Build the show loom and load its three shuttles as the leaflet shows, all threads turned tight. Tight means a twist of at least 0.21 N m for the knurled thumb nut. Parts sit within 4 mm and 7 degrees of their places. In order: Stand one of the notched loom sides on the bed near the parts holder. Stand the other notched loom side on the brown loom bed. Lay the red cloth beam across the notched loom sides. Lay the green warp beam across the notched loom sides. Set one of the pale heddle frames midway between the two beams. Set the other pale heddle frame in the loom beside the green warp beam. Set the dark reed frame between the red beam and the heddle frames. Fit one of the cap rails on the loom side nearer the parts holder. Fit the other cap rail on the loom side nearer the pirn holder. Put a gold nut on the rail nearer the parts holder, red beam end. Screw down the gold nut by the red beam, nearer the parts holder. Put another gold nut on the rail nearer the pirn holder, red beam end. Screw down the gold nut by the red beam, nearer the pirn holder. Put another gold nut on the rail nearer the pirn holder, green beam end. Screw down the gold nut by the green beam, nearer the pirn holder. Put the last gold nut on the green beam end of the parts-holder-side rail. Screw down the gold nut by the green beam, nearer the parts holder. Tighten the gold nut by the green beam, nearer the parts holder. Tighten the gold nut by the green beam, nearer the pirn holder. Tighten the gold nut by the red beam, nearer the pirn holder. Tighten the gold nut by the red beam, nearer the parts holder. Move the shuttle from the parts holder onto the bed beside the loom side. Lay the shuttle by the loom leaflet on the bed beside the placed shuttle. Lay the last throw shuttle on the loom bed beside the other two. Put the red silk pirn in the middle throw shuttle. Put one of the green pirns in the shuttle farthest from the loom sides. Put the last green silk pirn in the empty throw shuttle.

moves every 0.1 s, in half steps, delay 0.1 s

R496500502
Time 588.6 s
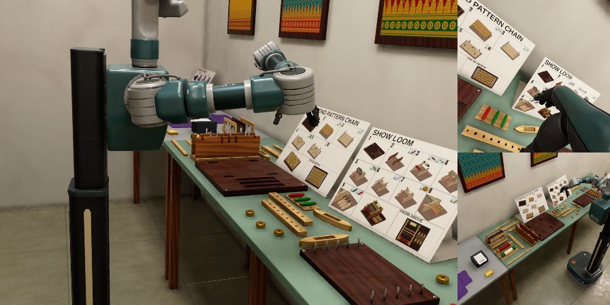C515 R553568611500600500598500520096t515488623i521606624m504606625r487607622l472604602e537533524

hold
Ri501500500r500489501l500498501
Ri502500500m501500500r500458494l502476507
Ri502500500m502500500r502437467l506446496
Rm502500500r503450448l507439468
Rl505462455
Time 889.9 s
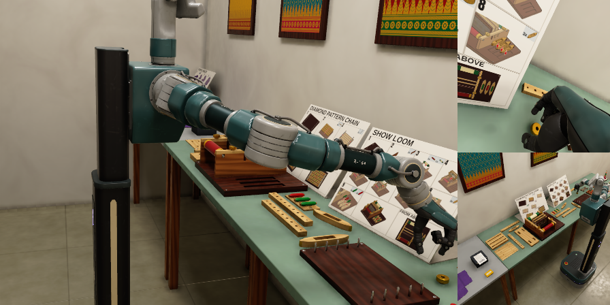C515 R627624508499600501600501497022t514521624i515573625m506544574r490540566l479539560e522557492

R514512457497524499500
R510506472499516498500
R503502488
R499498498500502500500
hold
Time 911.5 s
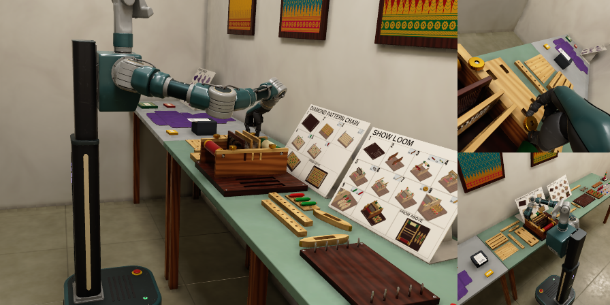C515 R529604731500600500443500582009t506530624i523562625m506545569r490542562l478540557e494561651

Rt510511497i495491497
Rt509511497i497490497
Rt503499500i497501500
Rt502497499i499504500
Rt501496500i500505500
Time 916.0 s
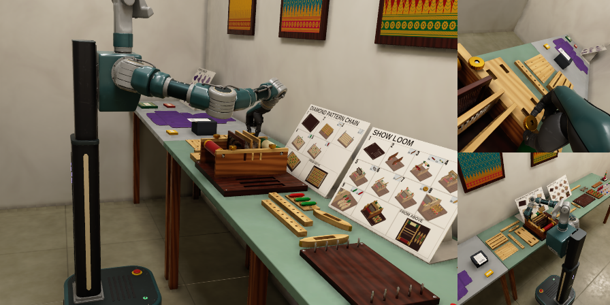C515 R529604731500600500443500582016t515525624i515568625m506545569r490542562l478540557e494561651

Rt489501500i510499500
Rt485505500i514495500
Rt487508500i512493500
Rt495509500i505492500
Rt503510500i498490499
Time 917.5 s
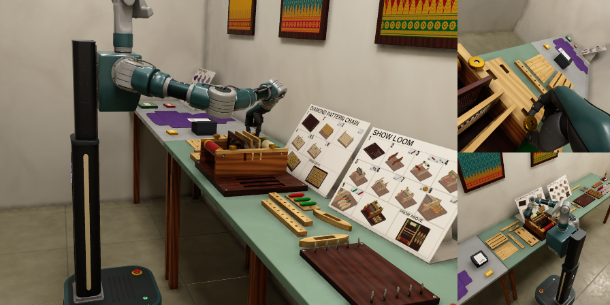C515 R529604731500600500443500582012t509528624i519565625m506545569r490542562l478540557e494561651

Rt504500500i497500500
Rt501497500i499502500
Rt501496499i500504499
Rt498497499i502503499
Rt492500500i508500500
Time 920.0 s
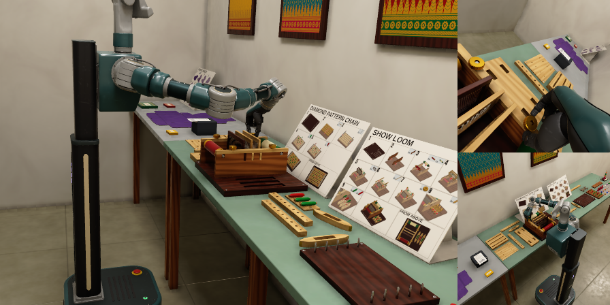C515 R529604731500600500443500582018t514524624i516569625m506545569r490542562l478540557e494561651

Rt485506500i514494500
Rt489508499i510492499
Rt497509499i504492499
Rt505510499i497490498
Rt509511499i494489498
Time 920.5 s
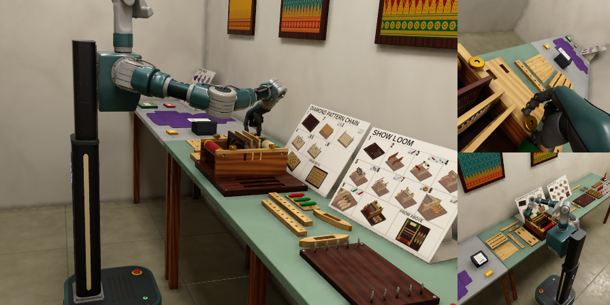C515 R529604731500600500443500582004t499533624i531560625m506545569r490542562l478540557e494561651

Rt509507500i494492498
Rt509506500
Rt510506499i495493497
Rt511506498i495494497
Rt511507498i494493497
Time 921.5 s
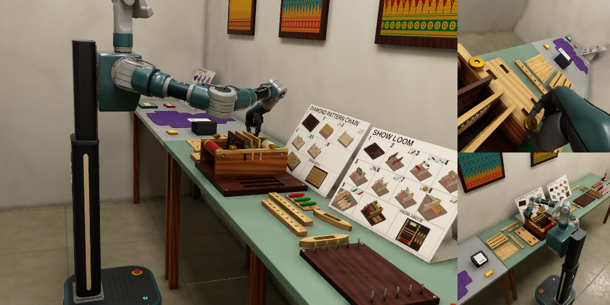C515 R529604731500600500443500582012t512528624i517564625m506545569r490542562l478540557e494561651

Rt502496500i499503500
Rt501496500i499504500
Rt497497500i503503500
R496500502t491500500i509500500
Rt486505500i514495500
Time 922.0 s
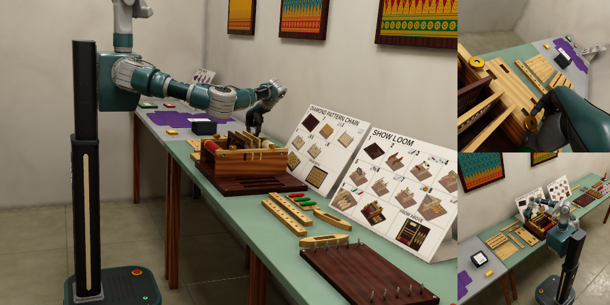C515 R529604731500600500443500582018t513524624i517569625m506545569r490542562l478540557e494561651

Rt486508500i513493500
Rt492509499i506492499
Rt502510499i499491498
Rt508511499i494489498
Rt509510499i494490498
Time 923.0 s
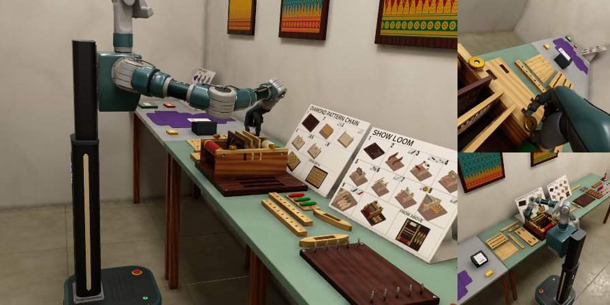C515 R529604731500600500443500582006t503532624i526560625m506545569r490542562l478540557e494561651

Rt512509497i493492496
Rt512510497i494491497
Rt511511497
Ri498490497
Rt503499499i498502499
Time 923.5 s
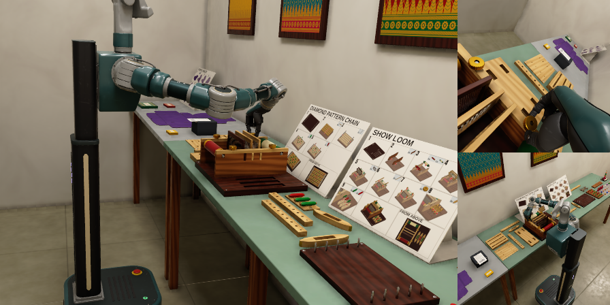C515 R529604731500600500443500582013t512527624i516565626m506545569r490542562l478540557e494561651

Rt502496499i499505499
Rt500497500i502504500
Rt494499500i507501500
Rt487503500i512497500
Rt485507500i514493500
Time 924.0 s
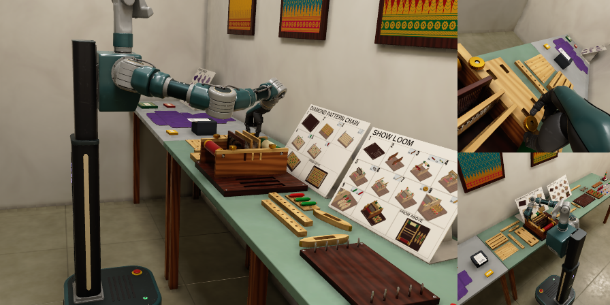C515 R529604731500600500443500582018t510524624i520569625m506545569r490542562l478540557e494561651

Rt490508500i509492500
Rt499509499i502491499
Rt506511499i495490498
Rt509511499i493489497
Rt510507500i495492498
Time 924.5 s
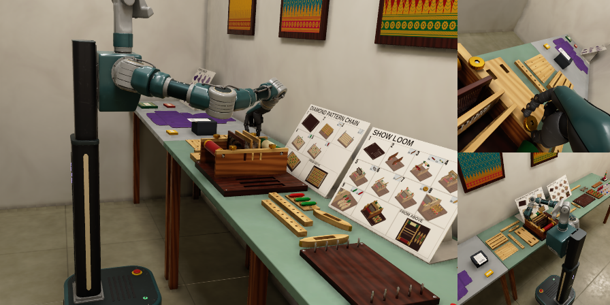C515 R529604731500600500443500582003t500534624i529559625m506545569r490542562l478540557e494561651

Ri495492497
Rt511507499i495493497
R498500501t511507498i494493497
Rt512508497i494493496
Rt512509497i493492496
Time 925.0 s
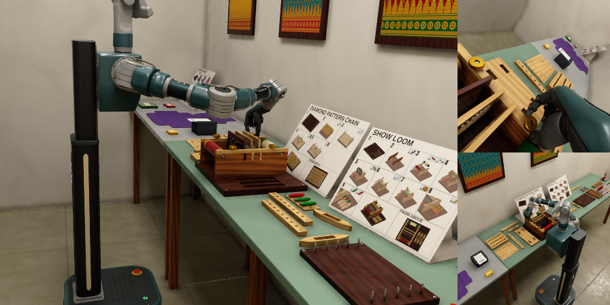C515 R529604731500600500443500582008t504531624i525562626m506545569r490542562l478540557e494561651

Rt512510497i494491496
Rt510511497i495490497
Ri497489497
Rt502499499i497501500
Rt501496500i499504500
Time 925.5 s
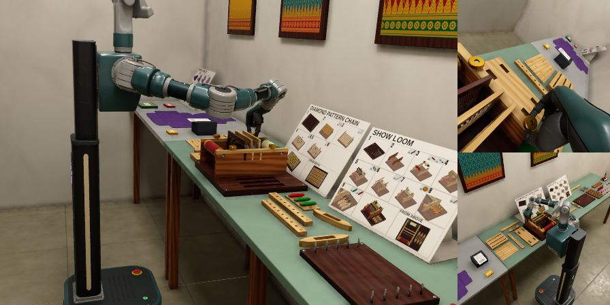C515 R529604731500600500443500582012t514528624i515565625m506545569r490542562l478540557e494561651

Rt500496500
Rt496498500i505502500
Rt489501500i510499500
Rt485505500i514495500
Rt487507500i512493500
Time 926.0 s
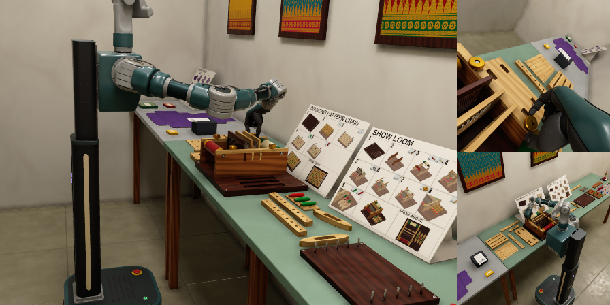C515 R529604731500600500443500582017t507525624i523568625m506545569r490542562l478540557e494561651

Rt495509499i505492499
Rt504510499i498490498
Rt509512499i494489497
Rt510507500i494492498
hold
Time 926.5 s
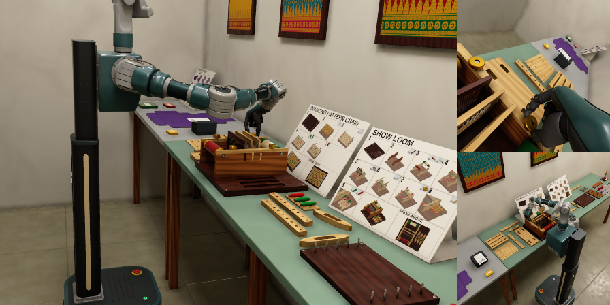C515 R529604731500600500443500582002t501535624i529558625m506545569r490542562l478540557e494561651

Rt510506499
Rt510506498i495493497
Rt511507498i494493497
Rt511508497i493493496
Rt511509497i493492496
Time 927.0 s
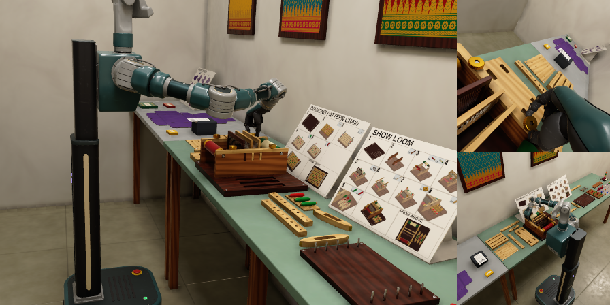C515 R529604731500600500443500582008t506531624i524562625m506545569r490542562l478540557e494561651

Rt510510497i494491497
Rt509511497
Rt503499500i497501500
Rt502497500i499503500
Rt501495500i499505500
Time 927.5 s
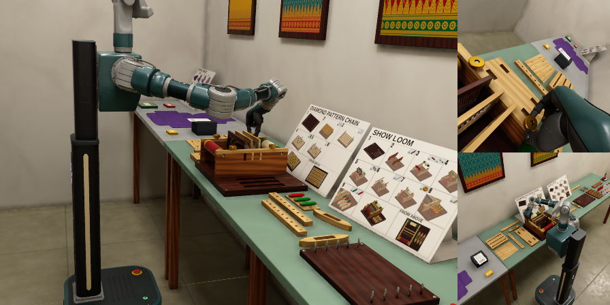C515 R529604731500600500443500582013t514527624i515566625m506545569r490542562l478540557e494561651

Rt498497500i502503500
Rt492499500i508500500
Rt486504500i513496500
Rt486507500i514493500
Rt491508499i508492499
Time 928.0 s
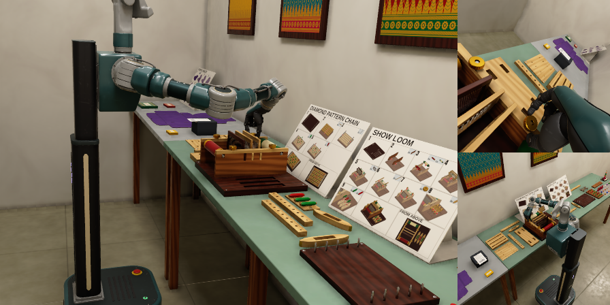C515 R529604731500600500443500582015t504526624i526566625m506545569r490542562l478540557e494561651

Rt500510499i500491499
Rt507511499i495489498
Rt510511499i494489497
Rt510506500i495493498
Ri495493497
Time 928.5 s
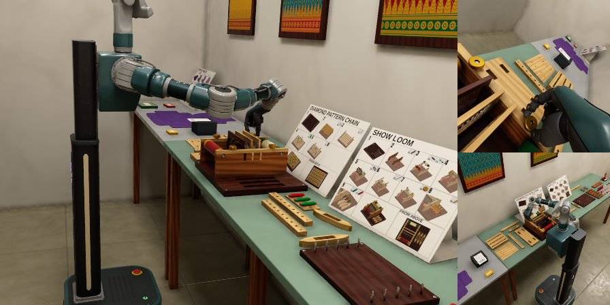C515 R529604731500600500443500582002t501535624i529558625m506545569r490542562l478540557e494561651

Rt510505499i494493497
Rt511506498i494493497
Rt512507498i494493497
Rt512508497i494492496
Rt511509497i494491496
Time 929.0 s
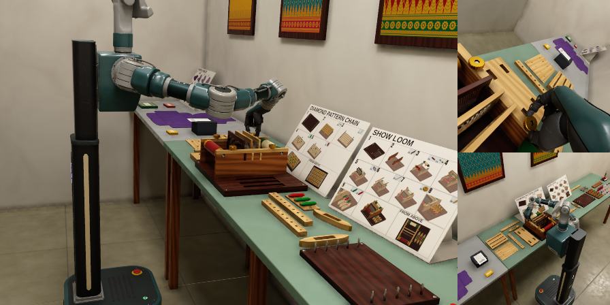C515 R529604731500600500443500582009t506530624i523562626m506545569r490542562l478540557e494561651

Rt511510497i495490497
hold
Rt503499500i498502500
Rt501496499i499504499
Rt500496499i501504499
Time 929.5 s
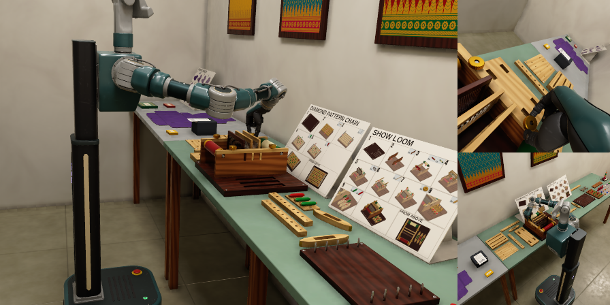C515 R529604731500600500443500582014t514527624i516566626m506545569r490542562l478540557e494561651

Rt494498500i505502500
Rt488502500i511498500
Rt485506500i513494500
Rt489508500i510492500
Rt497509500i504492500
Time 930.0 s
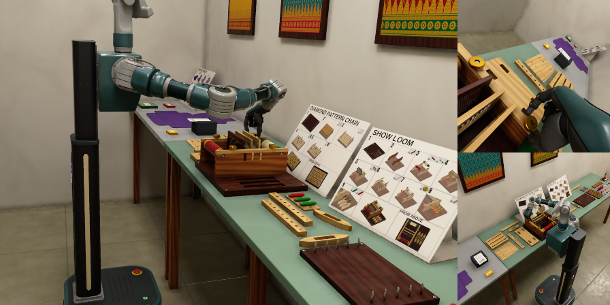C515 R529604731500600500443500582012t501528624i528565625m506545569r490542562l478540557e494561651

Rt505510499i497490498
Rt509511499i494489497
Rt510507500
Ri495492498
Rt510506499i495493497
Rt511506499i494493497
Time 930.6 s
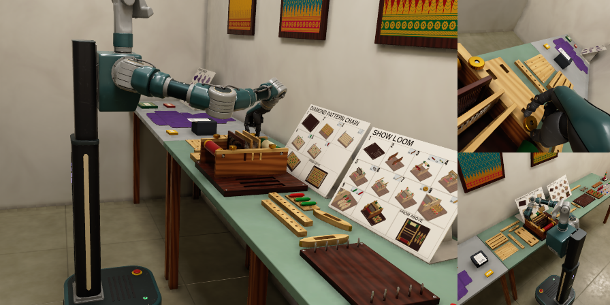C515 R529604731500600500443500582003t501534624i528559625m506545569r490542562l478540557e494561651

Rt512507498i493493497
Rt512508497i493492496
Rt512509497i493491496
Rt511510497
Rt510511497i497489497
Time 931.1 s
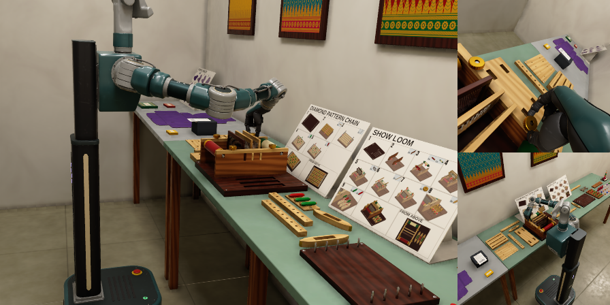C515 R529604731500600500443500582011t508529624i520564625m506545569r490542562l478540557e494561651

Rt504500500i497500500
Rt503497500i499503500
Rt501496499i499504499
Rt497498499i503502499
Rt491501500i509499500
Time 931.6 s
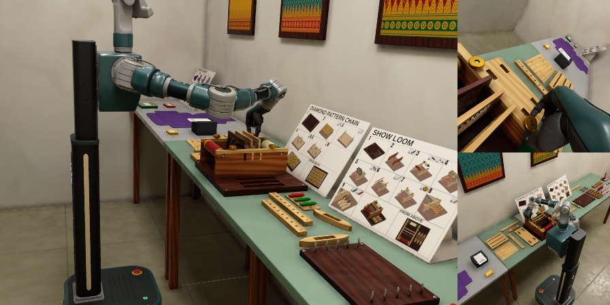C515 R529604731500600500443500582017t514525624i515568625m506545569r490542562l478540557e494561651

Rt486505500i514495500
Rt486508500i513493500
Rt493508500i506492500
Rt502510500i499491499
Rt508511499i494489497
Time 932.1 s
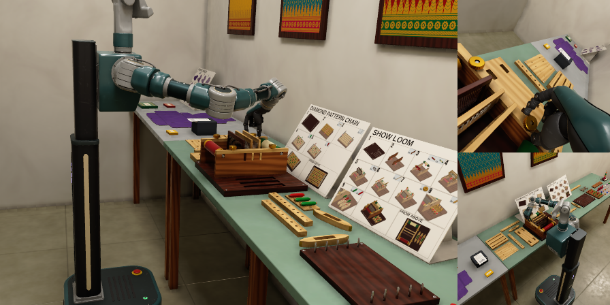C515 R529604731500600500443500582008t498531624i531562625m506545569r490542562l478540557e494561651

Rt509510499i494489497
Rt510507499i495492497
Rt511506499i495492497
Rt511506499i494493497
Rt511507498i493493497
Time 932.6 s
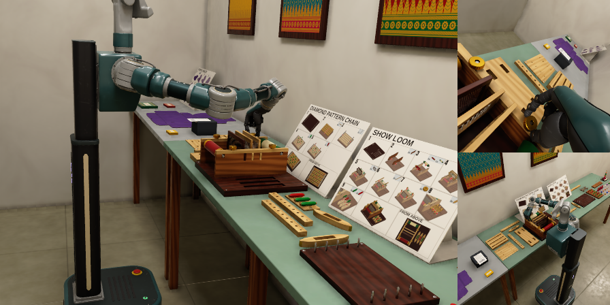C515 R529604731500600500443500582005t502532624i528560625m506545569r490542562l478540557e494561651

Rt512508497i493492496
Rt511509497i493492496
Rt511510497i495491497
Rt509511497i496490497
hold
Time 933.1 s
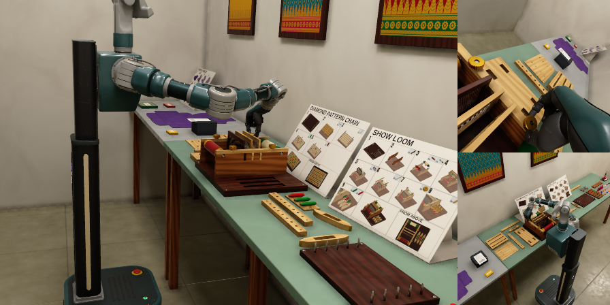C515 R529604731500600500443500582011t512528624i518564625m506545569r490542562l478540557e494561651

Rt502498500i498502500
Rt500495500i499505500
Rt498496500i501504500
R496500502t493498500i507501500
Rt487503500i512497500
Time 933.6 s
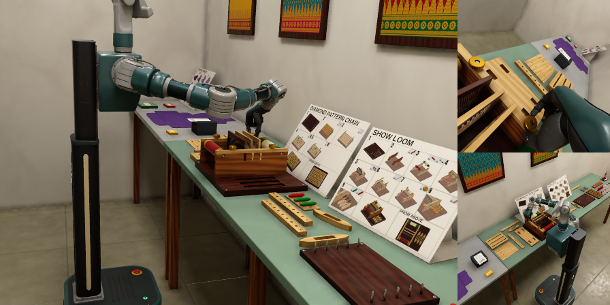C515 R529604731500600500443500582018t513524624i516569625m506545569r490542562l478540557e494561651

Rt486507500i514493500
Rt490508499i509492499
Rt499509499i502492499
Rt506511499i496490498
Rt509511499i493489497
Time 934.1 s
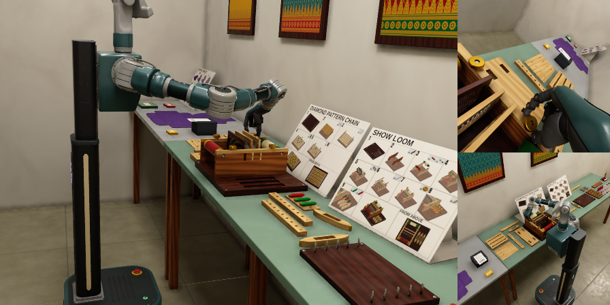C515 R529604731500600500443500582004t499534624i530559625m506545569r490542562l478540557e494561651

Rt510507500i495493498
hold
Rt510506499i495494497
Rt511506498
Rt512507498i494493497
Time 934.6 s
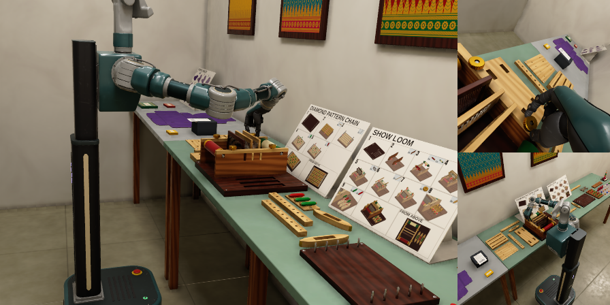C515 R529604731500600500443500582005t503533624i526560625m506545569r490542562l478540557e494561651

Rt512508497i494493497
Rt511509497i493492497
Rt511510497
Ri497490497
Rt503499500i497502500
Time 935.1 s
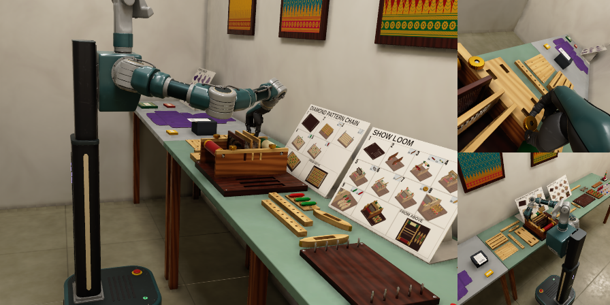C515 R529604731500600500443500582012t512528624i517564625m506545569r490542562l478540557e494561651

Rt502496500i499505500
Rt500496500i500505500
Rt496498500i505503500
Rt489501500i510499500
Rt486506500i514495500
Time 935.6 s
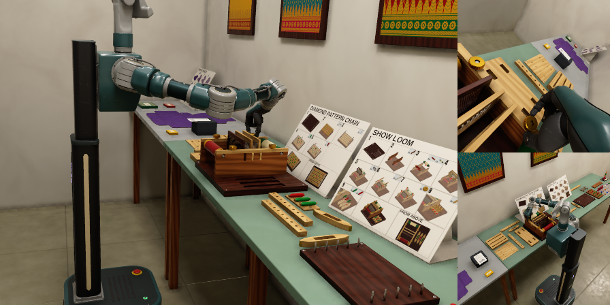C515 R529604731500600500443500582018t512524624i518569625m506545569r490542562l478540557e494561651

Rt487508500i512493500
Rt495509499i505492499
Rt503510499i497490498
Rt509511498i494488497
Rt510507500i494492498
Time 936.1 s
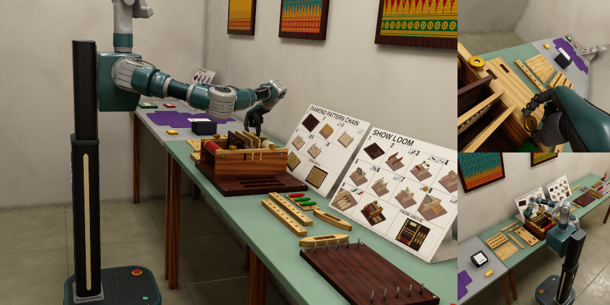C515 R529604731500600500443500582002t500535624i529558624m506545569r490542562l478540557e494561651

hold
Rt510506499
Rt511506498i495493497
Rt512507498i494493497
Rt512508498i493493497
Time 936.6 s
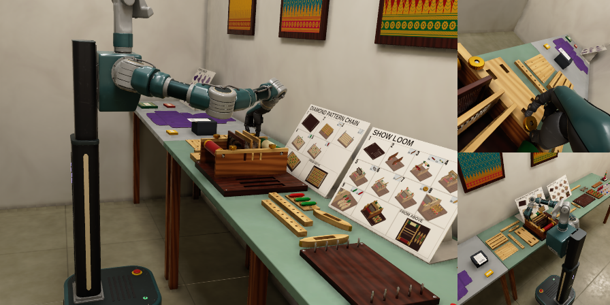C515 R529604731500600500443500582006t503532624i526560625m506545569r490542562l478540557e494561651

Rt512509497i494492496
Rt511510497i494491497
Rt510511497
Rt505500500i497501500
Rt503498500i499503500
